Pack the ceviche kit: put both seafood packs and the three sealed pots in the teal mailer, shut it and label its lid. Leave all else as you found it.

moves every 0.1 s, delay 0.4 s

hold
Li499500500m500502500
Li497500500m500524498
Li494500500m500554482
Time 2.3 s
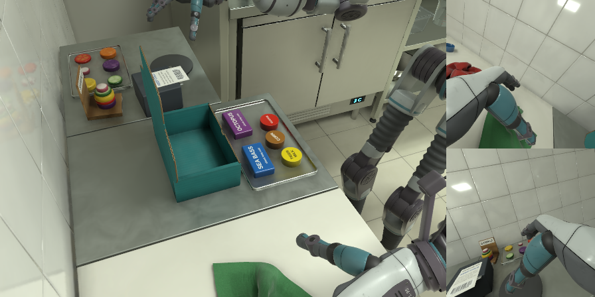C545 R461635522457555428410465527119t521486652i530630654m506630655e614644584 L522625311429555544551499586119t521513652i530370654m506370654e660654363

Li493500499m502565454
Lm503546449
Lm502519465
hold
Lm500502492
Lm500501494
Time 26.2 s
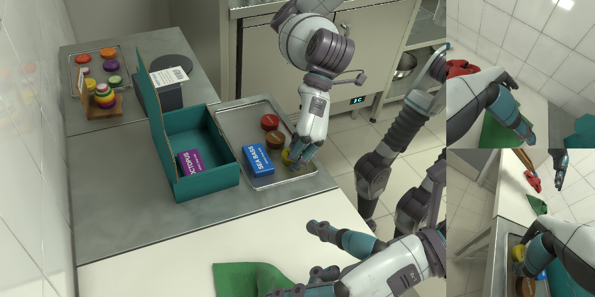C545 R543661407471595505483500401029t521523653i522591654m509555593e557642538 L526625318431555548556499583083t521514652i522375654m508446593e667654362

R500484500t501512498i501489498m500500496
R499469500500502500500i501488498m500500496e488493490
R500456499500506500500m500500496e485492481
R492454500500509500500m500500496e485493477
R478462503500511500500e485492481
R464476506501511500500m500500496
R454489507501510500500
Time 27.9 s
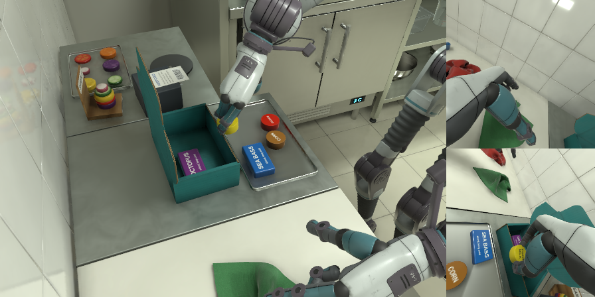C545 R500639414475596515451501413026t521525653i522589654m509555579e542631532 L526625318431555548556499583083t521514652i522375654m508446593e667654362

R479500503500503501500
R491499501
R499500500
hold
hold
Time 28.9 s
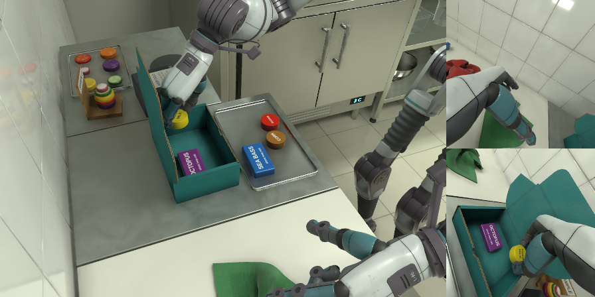C545 R474639419477596518439500421026t521525653i522589654m509555579e538627530 L526625318431555548556499583083t521514652i522375654m508446593e667654362

R500536500e509507505
R500527501
R500519500
R500514500
R500507500
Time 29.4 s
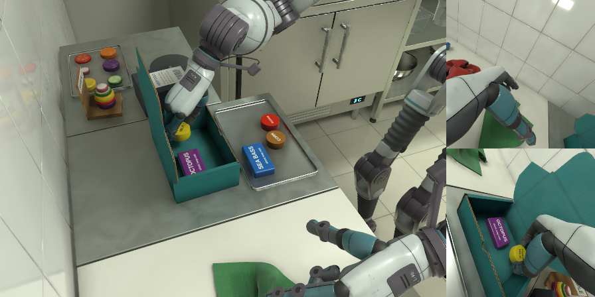C545 R474654420477596518439500421026t521525653i522589654m509555579e543631533 L526625318431555548556499583083t521514652i522375654m508446593e667654362

R501506500501500500500
R500506500
hold
Rt502508499i501491499m500501500
R500503501t500503500i500497500m500501500
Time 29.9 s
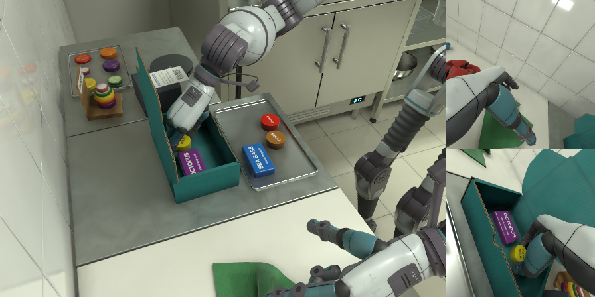C545 R474661420476595518439499421026t520525653i522589654m509555579e545633534 L527625318431554548556499583083t521514652i522375654m508446593e667653363

R500502501t500499500i500501500m500499500
R500501500m500499500
R500500500t500499500
Rt500499500i500501500
Rt500497500i499503500
Rt501493500i500508500m500500504
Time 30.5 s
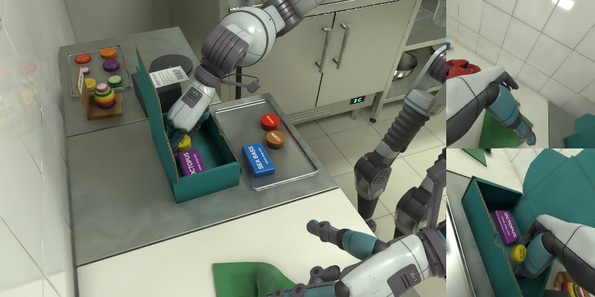C545 R474661420476595518439500421028t520524653i522591655m509555579e545633533 L526626318431555548556498583083t521514652i522374654m508446593e667654363

R500498500t501490500i500510500m500500507
R500490500t501491500i500509500m500498509
R500481501m500500508
R503473502m500500506
R508468502i500501500m500501504
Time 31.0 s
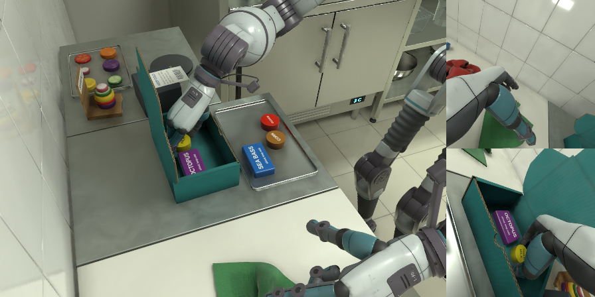C545 R474661420476595519439500421036t520519653i522597655m509555581e545633533 L526625318431555548556499583083t521514652i522375654m508446593e667654362

R513462503499501499500
R520460503497503498500
R532472496491509495500
R544488488485516491500
R551501484481520489500
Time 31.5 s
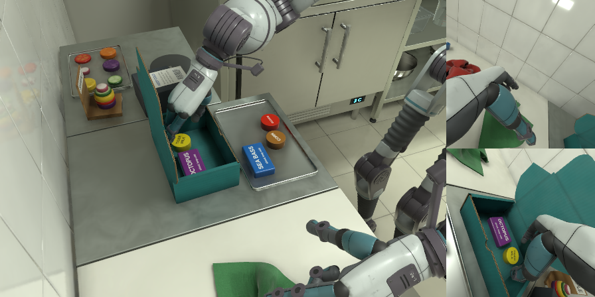C545 R477646420476596518438499421047t521512653i521604655m509554592e542629534 L526625318431554548556499583083t521514652i522375654m508446593e667654363

R551503482480521489500
R552505483479521489500
R551507483480520489500e548537487
R543516486483517491500e547532491
R532523489488513493500
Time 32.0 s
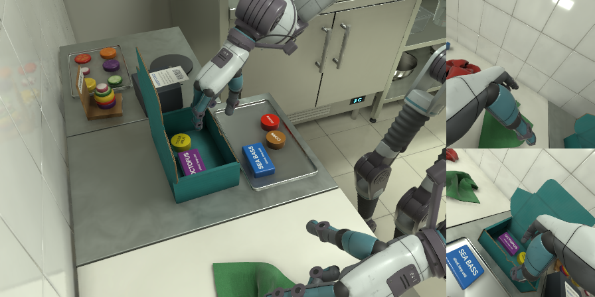C545 R498639415491600498421491440047t521511653i521604655m509554592e549638531 L526625318431554548556498583083t521514652i522374654m508446593e667654363

R517526494494507496500
R505522498498502499500
R500515500
hold
hold
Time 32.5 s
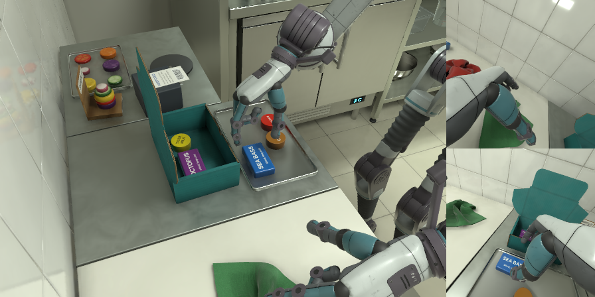C545 R520646406501595469405491470047t521511653i521604655m509554592e574656525 L527625318431555548556498583083t521514652i522375654m508446593e667654362

hold
R501507500t501505500i500496500
R501514500t501507500i500495500
R501519500i500495500
R500519500499500500500t500505500i500495500
R500519500i500495500
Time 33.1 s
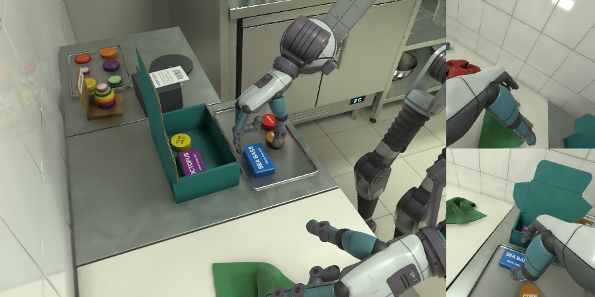C545 R520651406501595468405491470047t521511653i521604655m509554592e578658527 L526625318431555548556499583083t521514652i522375654m508446593e667654362

R500516500t500503500i500495500
R501508500t500503500i500495500
Rt500503501i501495500
Rt499503501i500499500
R499504499t499499500i500499500
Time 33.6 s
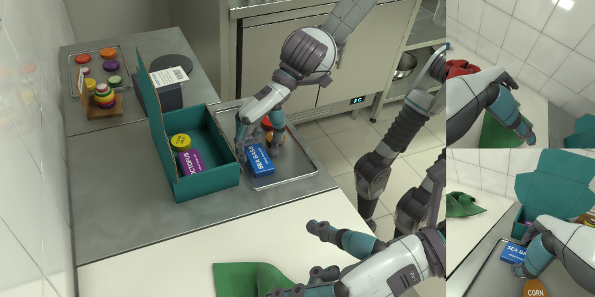C545 R521660406501595468405491470035t522519653i521596655m509554592e583659530 L526625318431555548556499583083t521514652i522375654m508446593e667654362

R499502499t499504499i500495499m500500499
R499492499t500508499i501490499m500499496e494497499
R500477499t500511499i501489498
R499459500500499501500t501511499m500500496
R497451500t501513498i502488498m500500496
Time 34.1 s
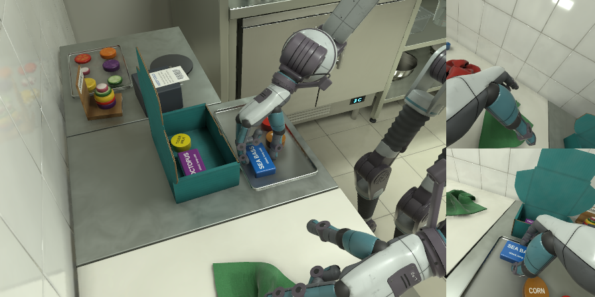C545 R521661406502595468405492470031t522522653i522593655m509554592e583660530 L527625318431555548556499583083t521514652i522375654m508446593e667654362

R483456497500498500500m500500496
R466469495500498500500m500500496
R452485494500498500500
R446496494500498500500m500500496e472484493
R445502494500498500500e474484494
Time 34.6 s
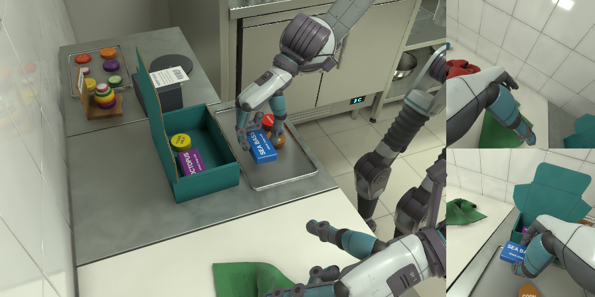C545 R520646406501595467405491470029t522522653i522590654m509554587e576657526 L526625318431555548556499583083t521514652i522375654m508446593e667654362

R447502494e477485493
R456501495499499500500m500501498
R468500496
R484501498
hold
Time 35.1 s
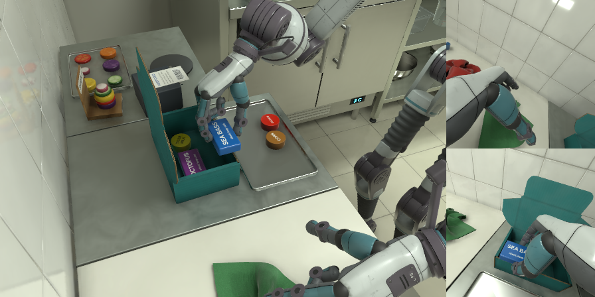C545 R496639403503595468406492466029t522523653i522590654m509554581e561649519 L526625318431555548556499583083t521514652i522375654m508446593e667654362

R500501500500500501500
R500500500
R500501500
R500508501500501501500
R500517501500502501500t502512498i501488498m500501500
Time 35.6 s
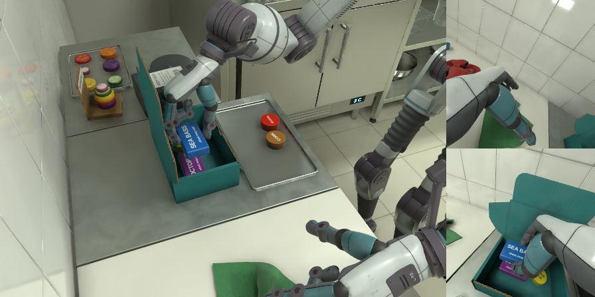C545 R482639401504595468407492465029t522523653i522590654m509555579e555645516 L526625318431555548556499583083t521514652i522375654m508446593e667654362

R500526501
R500529500
R500526500
R499519500
R500513501
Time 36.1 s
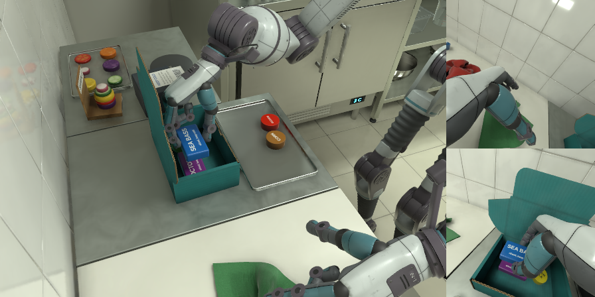C545 R482644401502595468406491466029t522523653i522590654m509555579e558647518 L526625318431555548556498583083t521514652i522375654m508446593e667654362

R500510500
R500505500
hold
hold
hold
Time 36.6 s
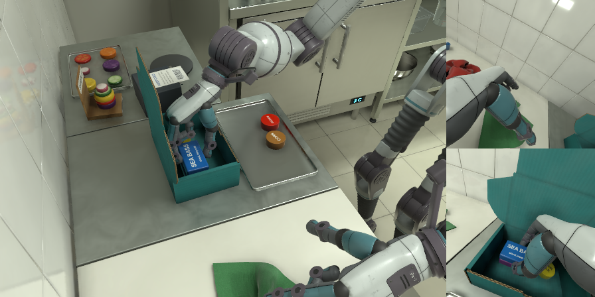C545 R482655401502595468406491466030t522523653i522590654m509556579e562650519 L526625318431555548556499583083t521514652i522375654m508446593e667654362

R500502500t501509499i501491499
Rt500503500i500497500
Rt500499500i500500499
Ri500500499
Rt500499500i500501500
Rt500499500
Rt500497500i500502500
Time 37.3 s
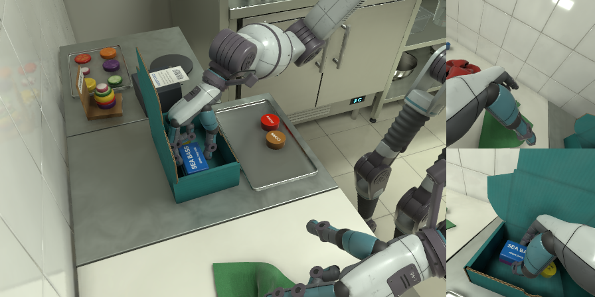C545 R482656402502595468406491466030t523523653i522591655m509556579e562650519 L526625318431555548556499583083t521514652i522375654m508446593e667654362

Rt500493500i500507500m500499504
Rt499491500i500510500m500500507
Rt499494500m500500507
Rm500500507
Rm500499506
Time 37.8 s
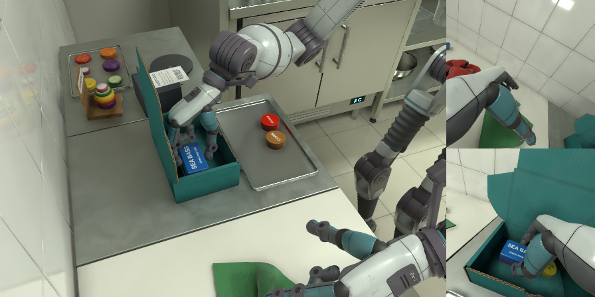C545 R482656401502595468406491466036t523518653i522595654m509555580e562650519 L526625318431555548556499583083t521514652i522375654m508446593e667654362

Rm500499505
hold
R500499500m500500502
hold
R500500500
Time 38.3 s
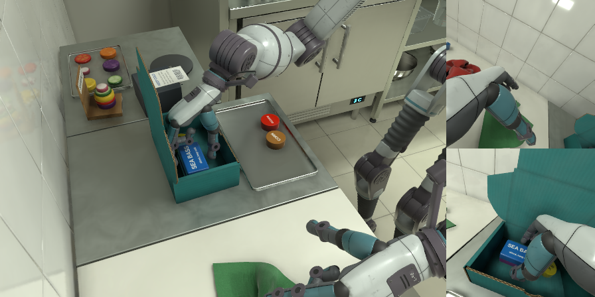C545 R482656401502595468406491466046t522512653i522603654m509554590e562650519 L526625318431555548556499583083t521514652i522375654m508446593e667654362

hold
R500498500
R500490500
R502481501
R506474502
R511470504501499500500
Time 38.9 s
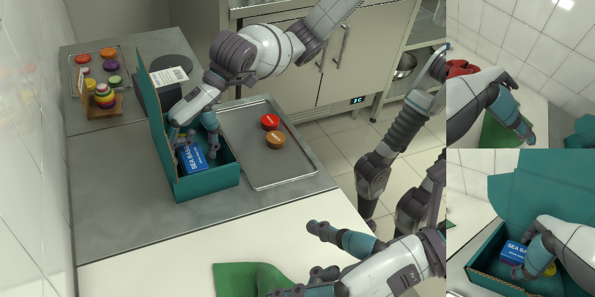C545 R482656401502595468406491466046t522512653i522603654m509554593e562650519 L526625318431555548556499583083t521514652i522375654m508446593e667654362

R522469508503496501500
R532472512507493504500
R544485516512487507500e491490523
R551498519516482509500
R555505520519479510500
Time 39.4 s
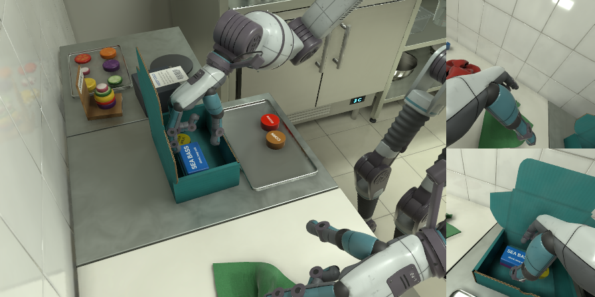C545 R485644403502595469407490465046t522512653i522603654m509554593e559648519 L526625318431554548556499583083t521514652i522375654m508446593e667654362

R556506520519479510500
R556506520519479510500
R555508520519479510500
R546515517516483508500
R534523512512487505500
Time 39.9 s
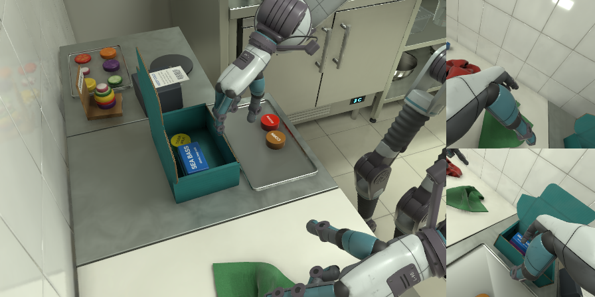C545 R510639413491599493423489438046t522512653i522603654m509554593e556643531 L526625318431554548556499583083t521514652i522375654m508446593e667654362

R518527506507493502500
R506523502
R501514500
R500505500
hold
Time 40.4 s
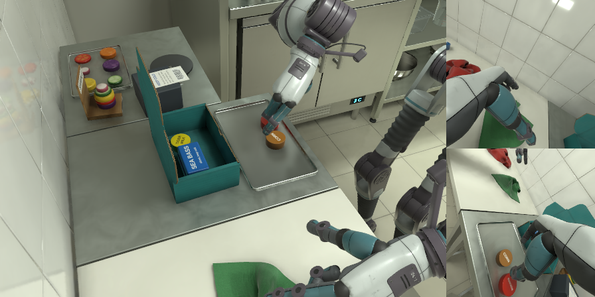C545 R533648422474595515446499416046t522512653i522603654m509554593e556640541 L526625318431555548556499583083t521514652i522375654m508446593e667654362

hold
R499511499t500503500i500498500e501499504
R498521499t500506500i500495500
R499525500i500495500
R500521500t500505500i500495500
R500513500t500504500i500495500
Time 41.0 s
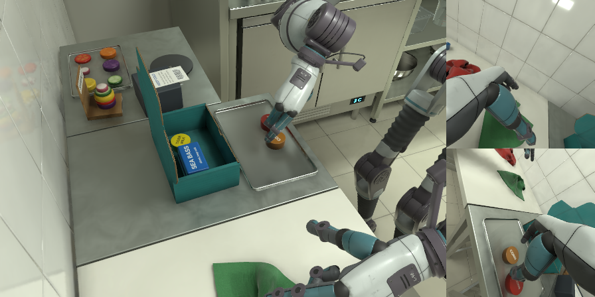C545 R534652423475596516446500416046t522512653i522603654m509554593e557641543 L526625318431555548556499583083t521514652i522375654m508446593e667654362

Rt500504500i500495500
Ri500495500
Rt500504500i500495500
R500502500t501504500
Rt501504500i501495500
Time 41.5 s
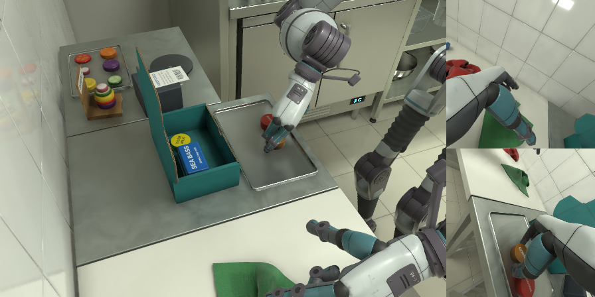C545 R533661422475595516446500416036t521519653i522596654m509554593e560642545 L526625318431555548556499583083t521514652i522375654m508446593e667654363

Rt501504500i501495500
Rt501504500i501495500
R500500500t501504500i501495500
R500491500t501502500i500497500
R500477500t501506499i501493499m500500497
R500460500t500511499i501489498m500499496
R497452500t500511498m500499496
